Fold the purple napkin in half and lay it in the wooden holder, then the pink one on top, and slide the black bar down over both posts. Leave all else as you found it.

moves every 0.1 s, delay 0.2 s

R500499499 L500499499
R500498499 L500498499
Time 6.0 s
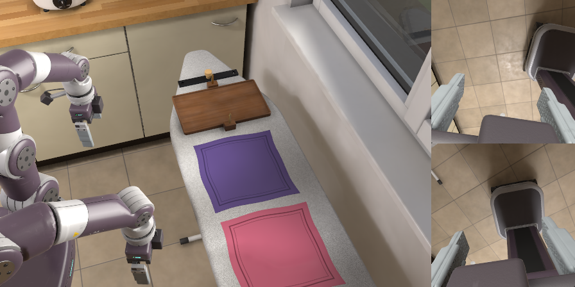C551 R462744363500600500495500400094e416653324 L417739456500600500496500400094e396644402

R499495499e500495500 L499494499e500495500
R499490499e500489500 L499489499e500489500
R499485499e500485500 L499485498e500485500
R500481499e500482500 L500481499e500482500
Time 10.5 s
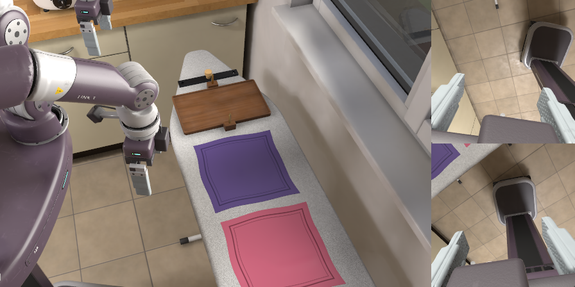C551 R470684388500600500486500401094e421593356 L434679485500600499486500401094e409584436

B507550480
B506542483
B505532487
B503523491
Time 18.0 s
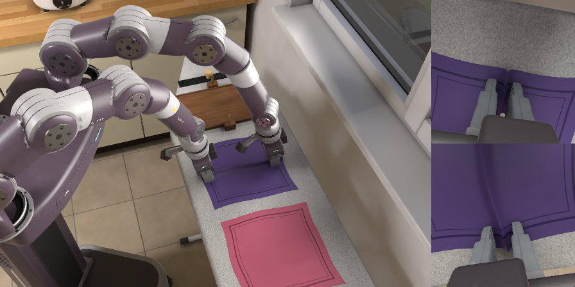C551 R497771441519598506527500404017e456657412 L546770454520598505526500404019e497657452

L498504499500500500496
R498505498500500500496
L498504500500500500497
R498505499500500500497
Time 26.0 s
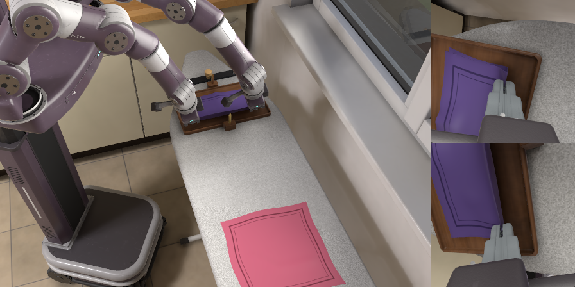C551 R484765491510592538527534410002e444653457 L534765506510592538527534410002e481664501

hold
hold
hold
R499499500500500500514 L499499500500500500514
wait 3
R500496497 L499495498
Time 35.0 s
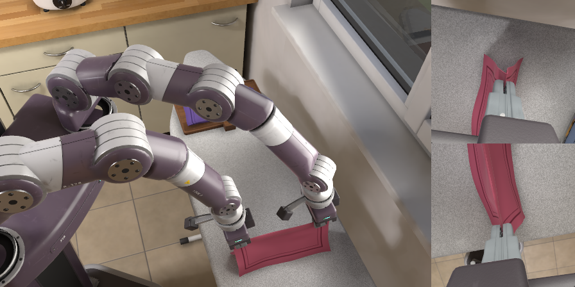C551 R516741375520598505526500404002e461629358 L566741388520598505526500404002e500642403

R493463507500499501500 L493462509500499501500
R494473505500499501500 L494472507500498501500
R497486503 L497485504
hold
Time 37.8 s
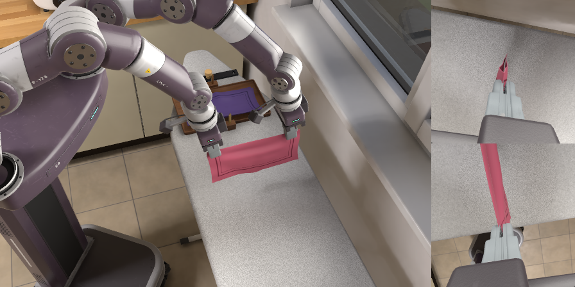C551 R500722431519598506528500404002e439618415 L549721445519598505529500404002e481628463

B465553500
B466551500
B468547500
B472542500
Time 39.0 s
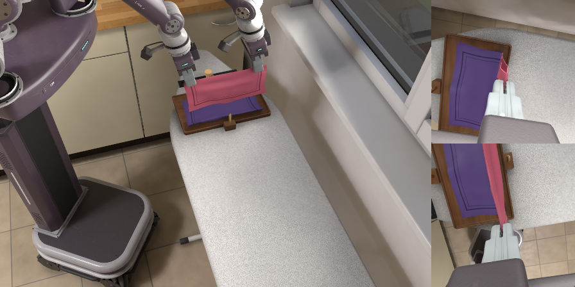C551 R485722488519598505528500404002e426618467 L534721502519598505529500404002e467629515

hold
hold
hold
hold
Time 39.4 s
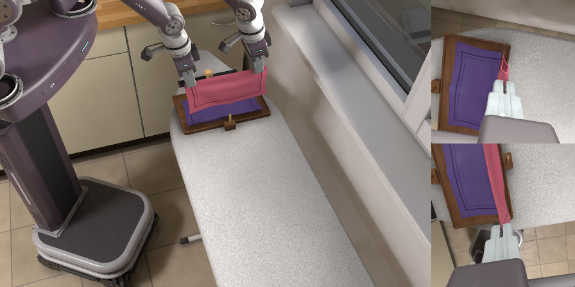C551 R485722487519598506528500404002e426618467 L534721501519598506529500404002e467628516

hold
hold
hold
hold
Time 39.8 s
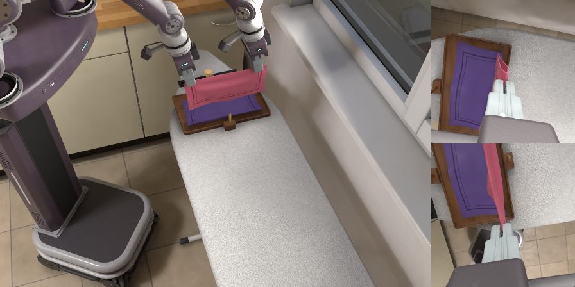C551 R485722487519598506528500404002e426618467 L534721501519598505529500404002e467628516

hold
hold
hold
R501513499 L501513499
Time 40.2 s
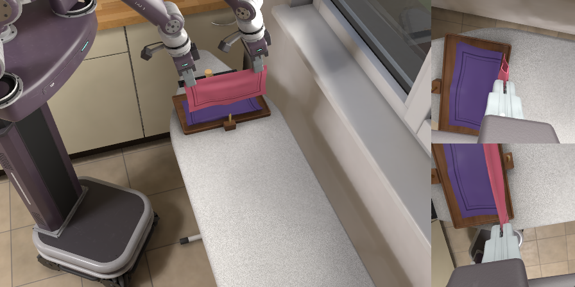C551 R485722487519598506528500404002e426618467 L534721501519598505529500404002e467628516

R503527499 L503528499
R503534500 L503535500500501499500
R501535501 L501534501
R497532506498500498500 L497531506498500499500
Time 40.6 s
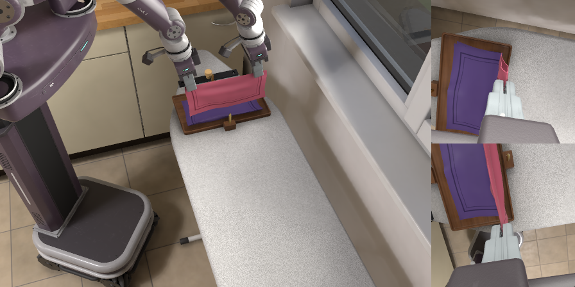C551 R486730487518598506528500404002e430625468 L535730501518598506529500404002e470636515

R494528512496500498500 L494527512496500498500
R492525518494500498500 L492524517494500497500
R492521521493500497500 L492520521493500497500
R493519523492500496500 L492519522492500498500
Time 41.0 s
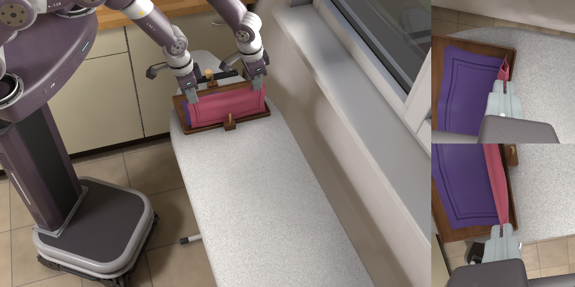C551 R485744491519598501528496404002e432635475 L534744505520598502528496404002e472642518

R493519523492500497500 L492518522491500498500
R492519523492500497500 L492518522492500497500
R492517523493500497500 L491517522492500497500
R492515520493499497500 L492515520493500497500
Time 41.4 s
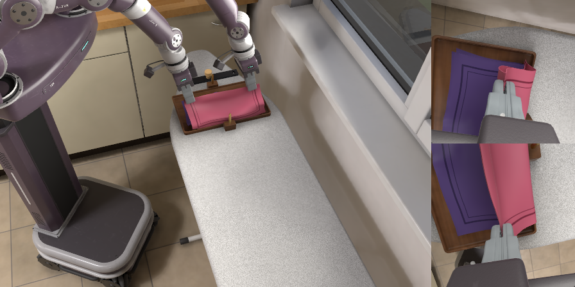C551 R482754501523597489528483405002e430646486 L531753515523597489528483406002e474644528

R493514518493499497500 L493513518493500498500
R494513515494500497500 L494512515494500498500
R495511513495500498500 L494511512495500498500
R496508509497500499500 L495508509496500499500
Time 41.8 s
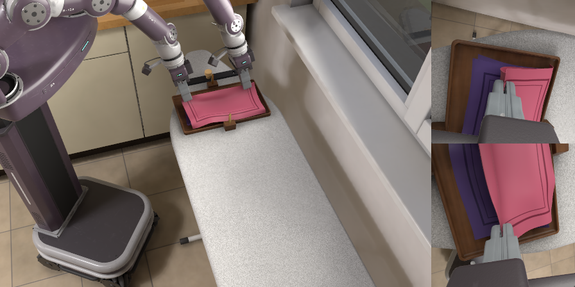C551 R479761510527594478527471408002e427656494 L529760524527594479527471408002e472651537

R497506505498500499500 L497505505497500499500
R497502502 L498502502
R498500500 L498499500
hold
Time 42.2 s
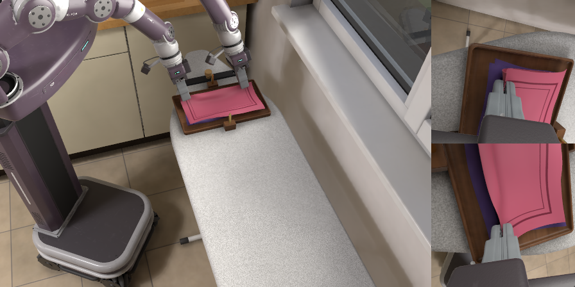C551 R478765513528592473526466410002e426661497 L528764528529592474527466410002e471654541

hold
hold
hold
R500499500 L499499500
hold
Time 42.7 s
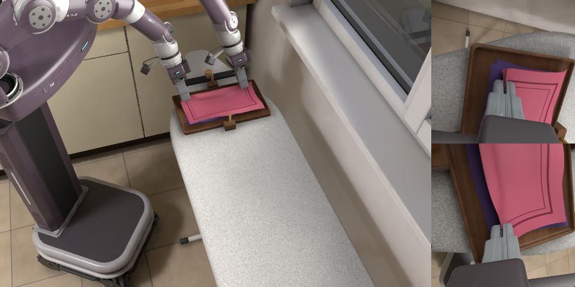C551 R478765514528592474526466410002e426661497 L528764528529592474527466410002e471654541

L499499499
L499499499
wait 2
R499499499500500499514 L499499500500500500514
hold
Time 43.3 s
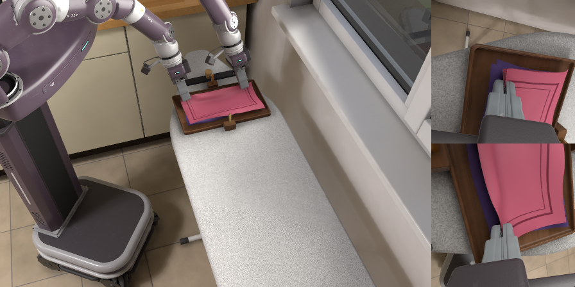C551 R479765514528592474526466410002e426661497 L528764528529592474527466410002e471654541

hold
hold
R498495502 L498495501
R497488506 L497488506
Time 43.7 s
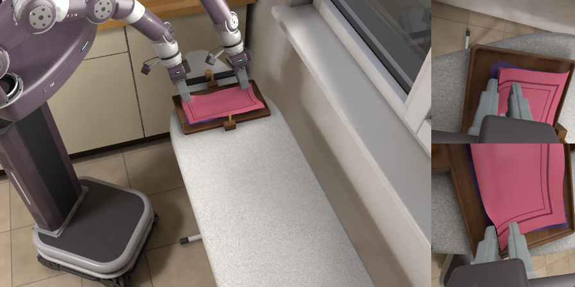C551 R479765514529592474526466410016e426661497 L528764528528592474527466410016e471654541

R496478509502500501500 L496476509502500501500
R495466511506500502500 L495463511506500502500
R494460508510500503500 L494461510510502503500
R492460502512500504500 L493469509512505502500
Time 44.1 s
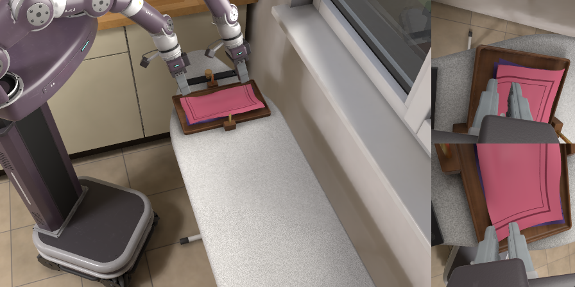C551 R478755518528593478527470408016e424653497 L527754532527593477527470409016e470644542

R490464490513501505500 L490479508511513502507
R486469475513502505500 L483487507509525503500
R484474466512503504500 L478492507507534503508
R483479463509503503500 L474495507506540503500
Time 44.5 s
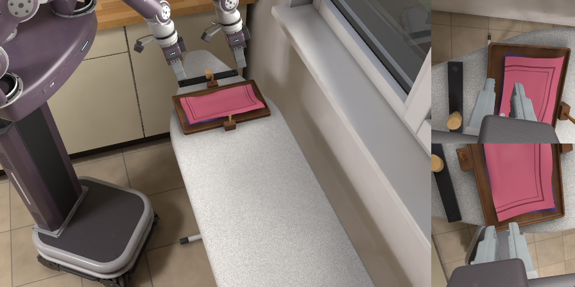C551 R474740514522597496527490404016e423633488 L522744536521597487507486401023e468633541

R485486468506502502500 L475497508507541503505
R490493478502502501500 L477499508507537503500
R493498484 L478502508507534503506
R494499487500501501500 L479503508507534502500
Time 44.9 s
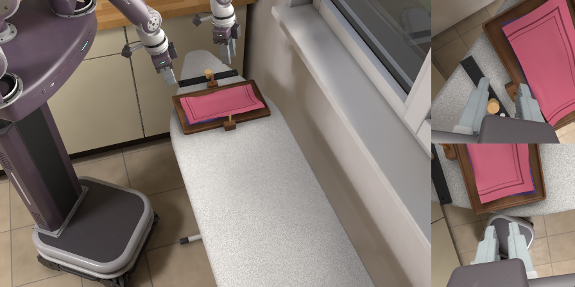C551 R468734501520598505524500403016e420621477 L512743539509599488450494414036e466630543

R495499489500501501500 L479505508507534502506
R495499491 L479506508507533502500
R496499494 L482506507506529502500
R497499496 L486506505505522502500
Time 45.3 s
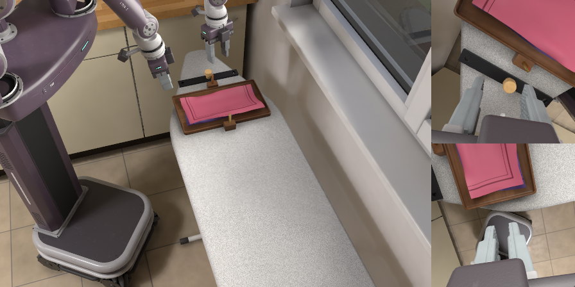C551 R466734496519598505523500403016e420620475 L503746543502600495413499450048e465630543

L490504503504514501500
L495501501502506500500
L498499500500501500503
L499499499
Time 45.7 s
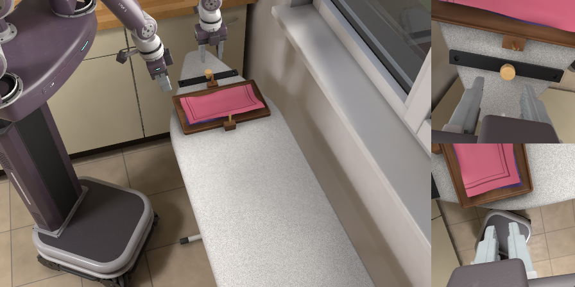C551 R466734495519598504523500403016e420620474 L499748545500600500404500472048e464630542

hold
hold
hold
L496509500
L494520500501499499500
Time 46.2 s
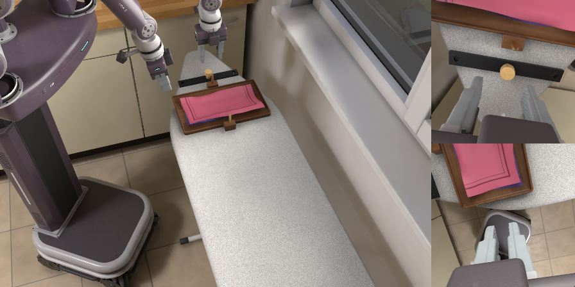C551 R466733495519598504523500403016e420620474 L499748545500600500404500472051e465631542

L495525500
L496525499500499500497
L498523499
L498520500
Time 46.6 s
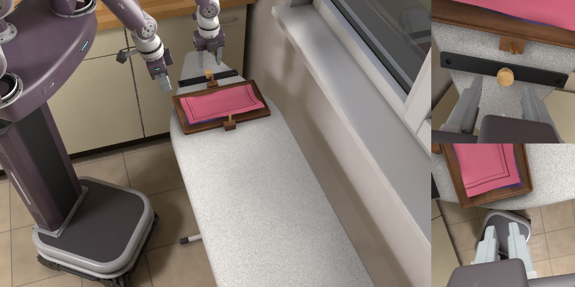C551 R466733495519598504523500403016e420620474 L498757545500600500404500471050e468639542

L498514500
L499508499
L499503499
hold
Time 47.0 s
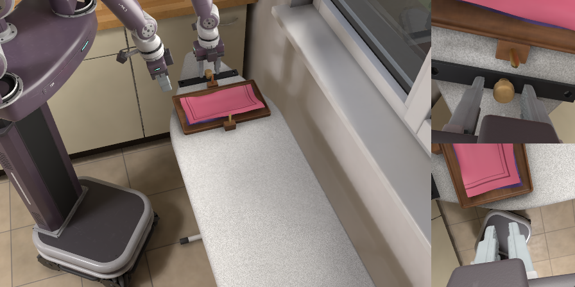C551 R466733495519598504523500403016e420620474 L497766545500600500405500470048e469645543

hold
L498499499500500500488
hold
L499500500
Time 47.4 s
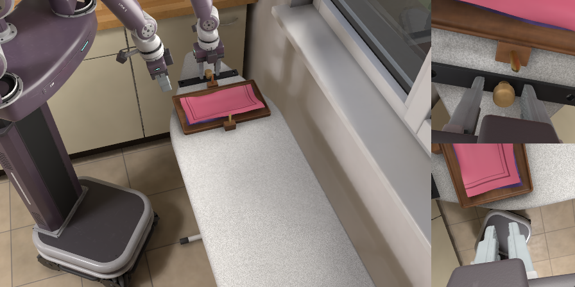C551 R466733495519598504523500403016e420620474 L497766545500600500405500470046e469645542

hold
hold
L499498499500500499464
hold
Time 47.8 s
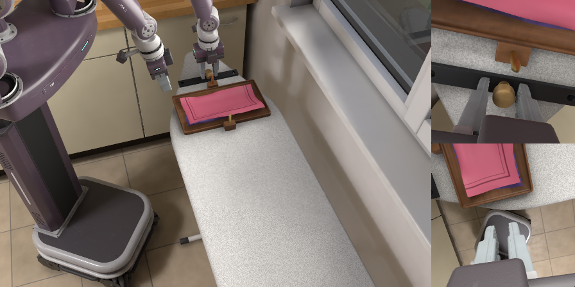C551 R466733495519598504523500403016e420620474 L497767545500600500405500470036e470646543

hold
hold
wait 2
L499485499
L499470499
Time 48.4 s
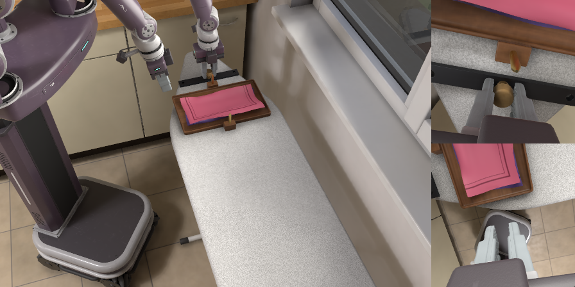C551 R466733495519598504523500403016e420620474 L497766545500600500405500470025e469645543

L499459498500499500500
L500454496500495501500
L504460486500481501500
L508470475500468500500
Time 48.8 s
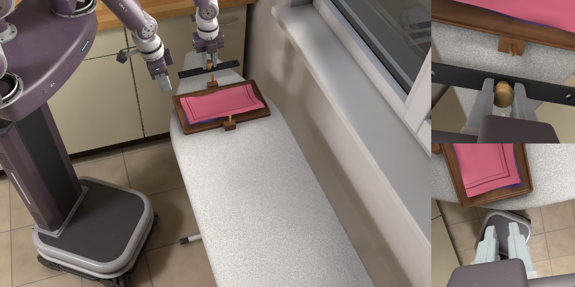C551 R466733495519598504523500403016e420620474 L498751544501600500406501467025e465632542

R500499499 L509484471500464500500
L509494472499464500500
L508498473499464500500
L509498473500464499500
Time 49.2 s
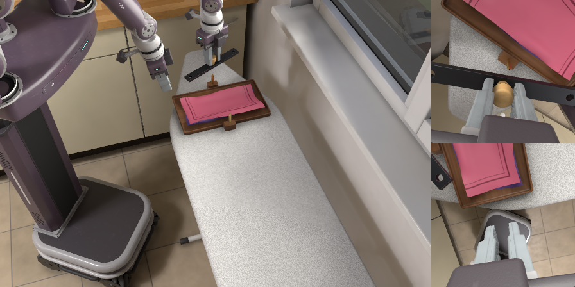C551 R466733495519598504523500403016e420620474 L501743533500600501434500424025e463627534

L508499473500466499500
L508498473499466499500
L507499473499465500500
L508498474499466500500
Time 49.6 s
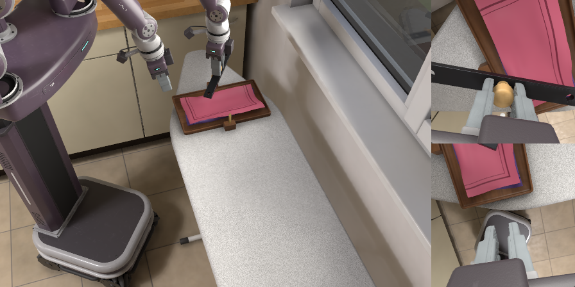C551 R466733495519598504523500403016e420620474 L506743521500600501483501401025e465630527

L506498479499472499500
L504499485500480499500
L501499492500490500500
hold
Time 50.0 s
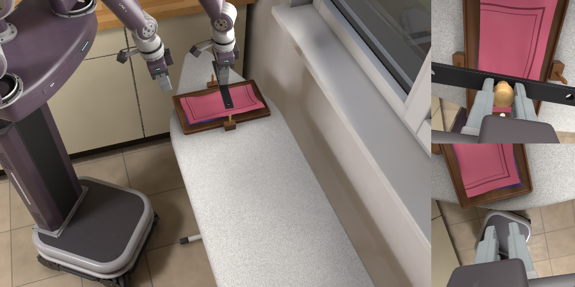C551 R466733495519598504523500403016e420620474 L509743512500600501526501404025e466632522

L499498499
L499498500500500499500
hold
hold
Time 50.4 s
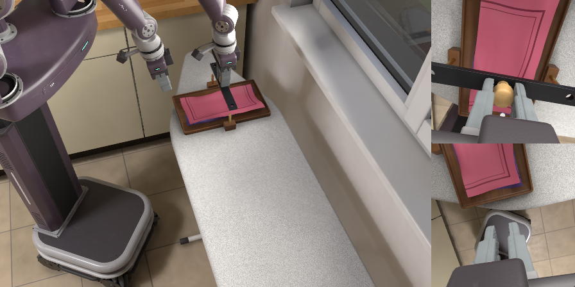C551 R466733495519598504523500403016e420620474 L509743512500600500529500404025e466632521

L495502497500499500500
L492507495
L494509497
L497509499
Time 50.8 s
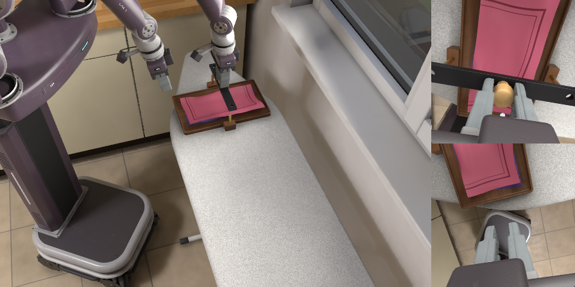C551 R466733495519598504523500403016e420620474 L508745511500600500530500404025e466633521

L498510500
L499510500
L499512499
L498515499
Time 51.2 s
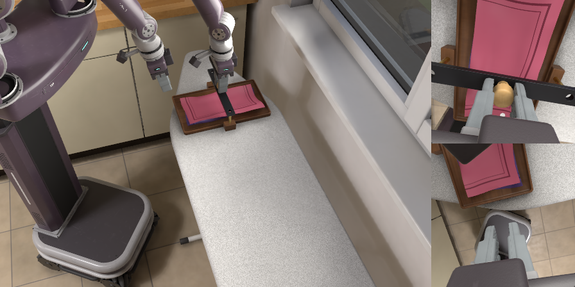C551 R466733495519598504523500403016e420620474 L507750511500600500529500404025e467637520

L498517500
L499517500
L499513499
L498508499
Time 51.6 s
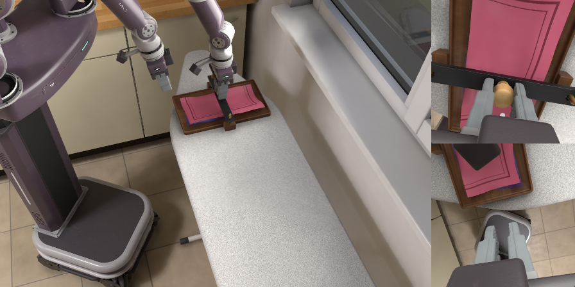C551 R466733495519598504523500403016e420620474 L507758511500600500529500404025e469643520

L498503500
L498501500
hold
hold
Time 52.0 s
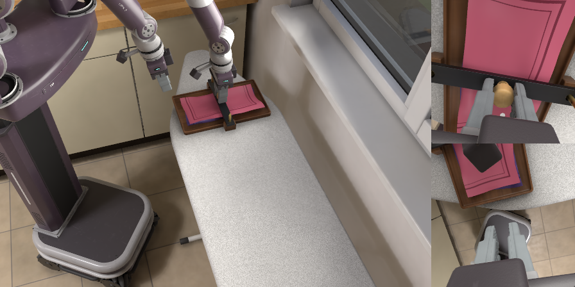C551 R466733495519598504523500403016e420620474 L507760510501600500529500404025e469645519

L498501500500499500525
hold
L499501500500500500500
L499499499
L499491499500500500506
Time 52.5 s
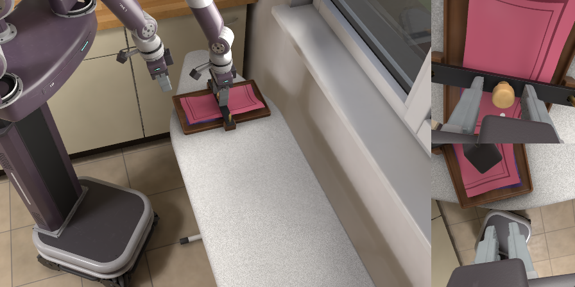C551 R466733495519598504523500403016e420620474 L507761511500600500530500405050e470646520

L499478499
L498467500500500500507
L496459500
L490455502500500500505
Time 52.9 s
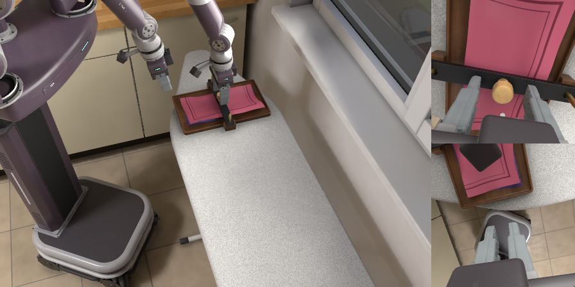C551 R466733495519598504523500403016e420620474 L507755510501600500530500405063e467639520

L479456506
L474463508
L475473508
L481484505
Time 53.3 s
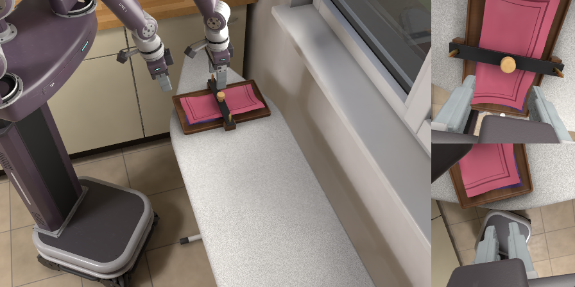C551 R466733495519598504523500403016e420620474 L501736512502600500530499405068e459622523

L491493502
L497498500501500501503
hold
hold
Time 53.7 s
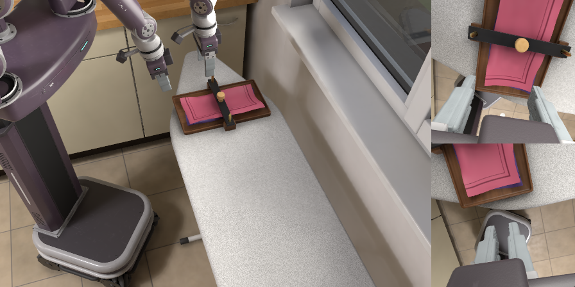C551 R466733495519598504523500403016e420620474 L495730515501600500530500405068e455617524

hold
hold
hold
hold
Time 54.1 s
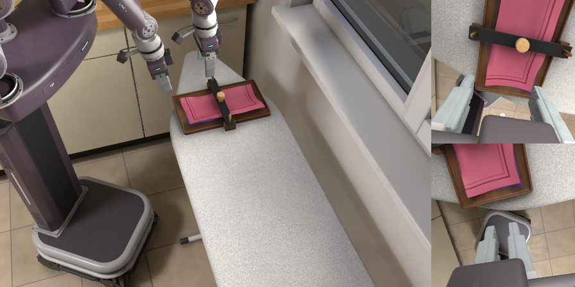C551 R466733495519598504523500403016e420620474 L495730515501600501530500405071e455617524

hold
L499499499
hold
hold
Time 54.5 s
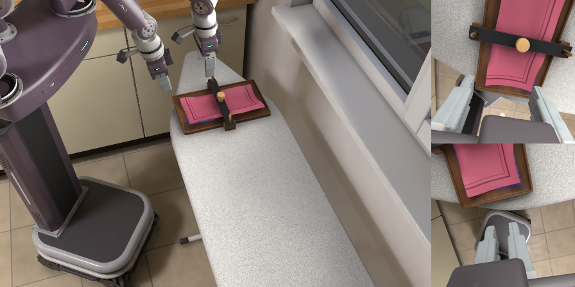C551 R466733495519598504523500403016e420620474 L495731515500600501530500405071e455617524

hold
hold
hold
hold
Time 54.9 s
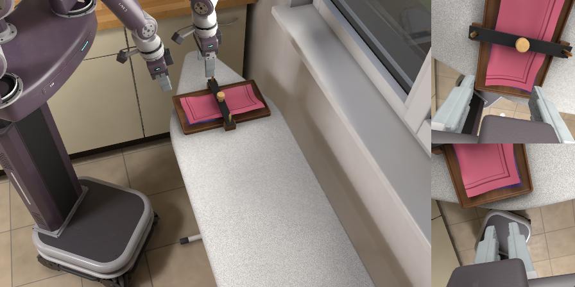C551 R466733495519598504523500403016e420620474 L495731515500600501530500405071e455617524

done
